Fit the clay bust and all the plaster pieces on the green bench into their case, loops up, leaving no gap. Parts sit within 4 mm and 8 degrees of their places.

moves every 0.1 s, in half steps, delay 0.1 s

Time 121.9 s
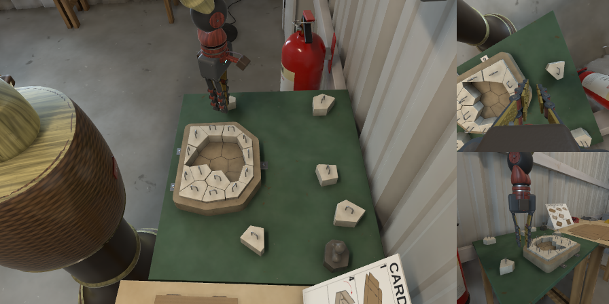C553 R480672427500600499548501587018e433513399

R504510580
R503514552502504500500
R501516530
R500512510
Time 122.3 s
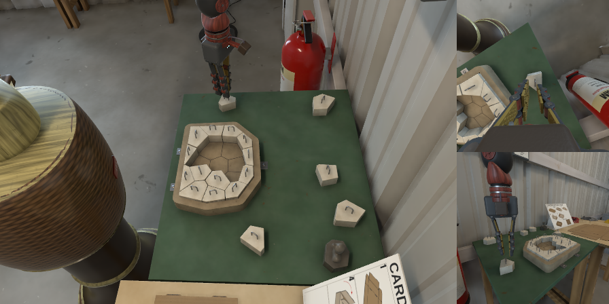C553 R481675443499600499551501586018e433518409

R500506502
R498500498
hold
hold
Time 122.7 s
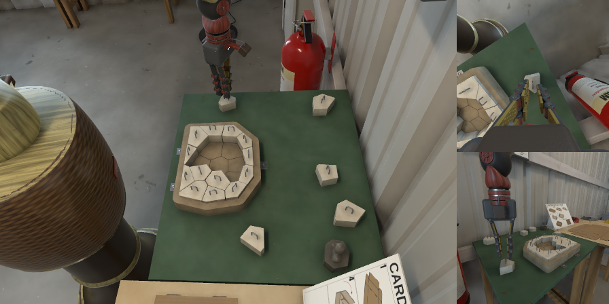C553 R481676444500600500551500586018e434520410

hold
R498512498
R498526496502502500482
R496530496
R498522498
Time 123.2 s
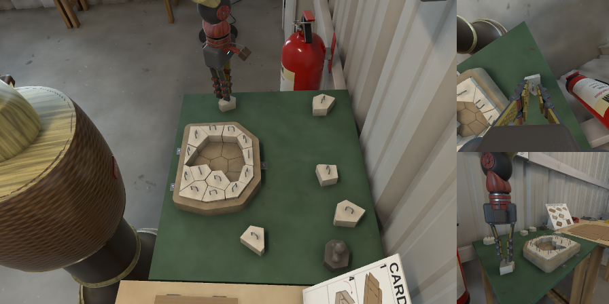C553 R481681444499600501552500585018e436523411

R498510498
hold
hold
hold
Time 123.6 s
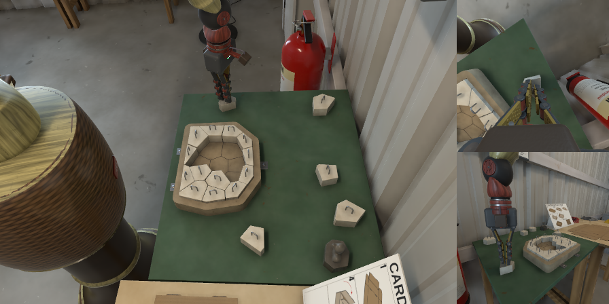C553 R481683444499600501552500585004e436524411

hold
hold
hold
hold
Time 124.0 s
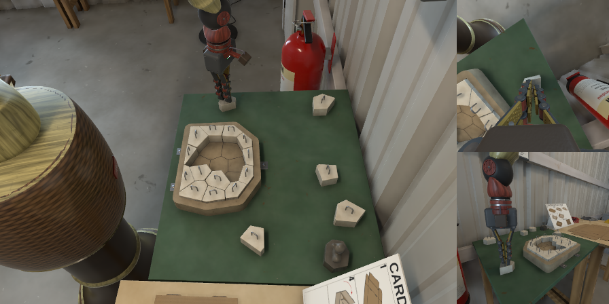C553 R481683444499600501552500585003e436524411

hold
hold
R498494496
hold
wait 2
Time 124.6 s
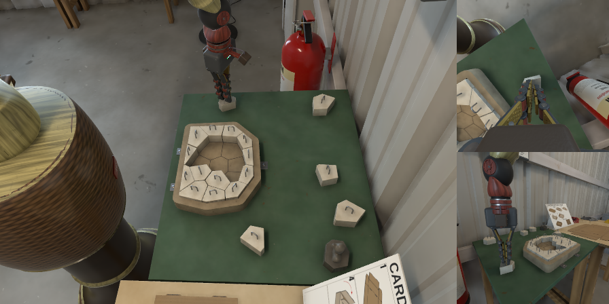C553 R481682443499600501552500585003e436524411

R500476484500506500500
R501454466500516500500
R503426430500532500500
R502416396498550500500
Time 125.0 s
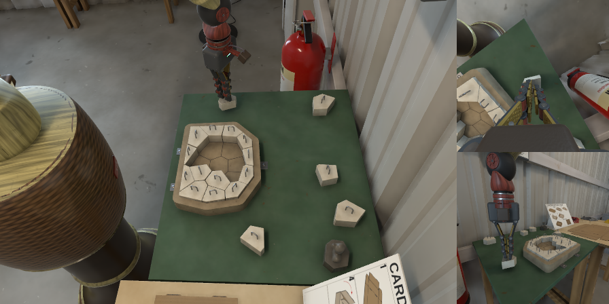C553 R482675437500600501561500579003e434517405

R505426372500562500500
R505448360498568502500
R507474356498570502500
R509490358498572502500
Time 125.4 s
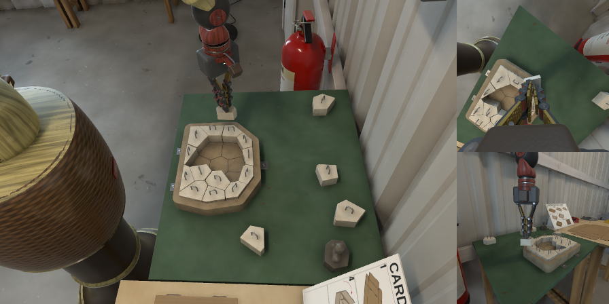C553 R483664414500600502587499550003e431508392

R507500358498572502500
R505500362496572500500
R502508378496568500500
R500518400496564500500
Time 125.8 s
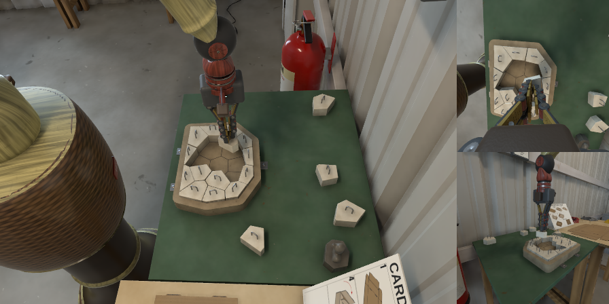C553 R485665384500600501600500496003e432505374

R501526430498550500500
R501528458498534500500
R500522482498518500500
R500512494
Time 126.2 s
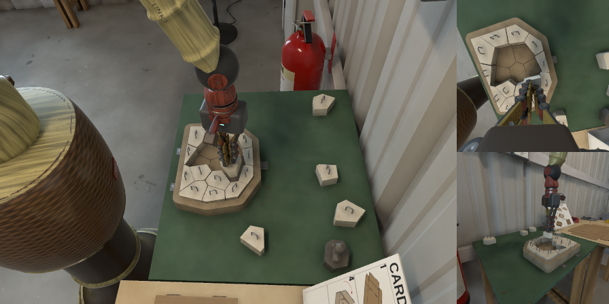C553 R486670374499600501595501470003e436509369

hold
hold
hold
hold
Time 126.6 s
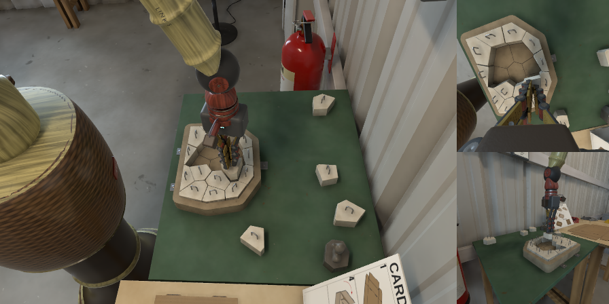C553 R486671373500600500595500470003e436510369

hold
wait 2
R496498500
hold
hold
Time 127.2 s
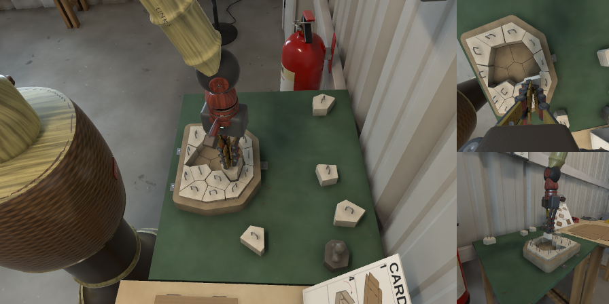C553 R486671373500600500595500470003e436510369

hold
R500502500500502500500
R500508500
R498518500
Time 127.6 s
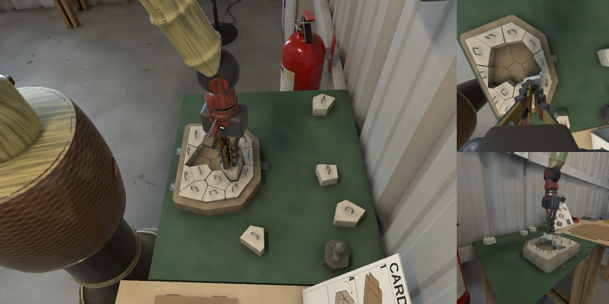C553 R486672374500600500595500469003e437511369

R498524500
R498526498
R500524496
R500518496
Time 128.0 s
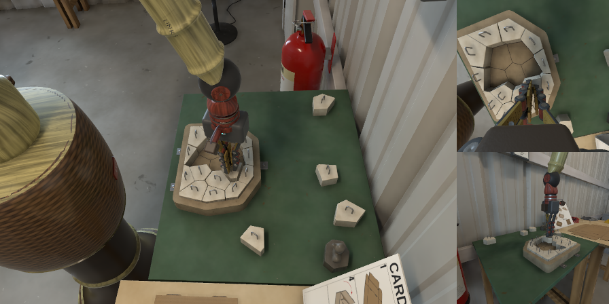C553 R486677374499600500595501469003e440514370

R498512498500500498512
R498504498
R498500498500500500500
hold
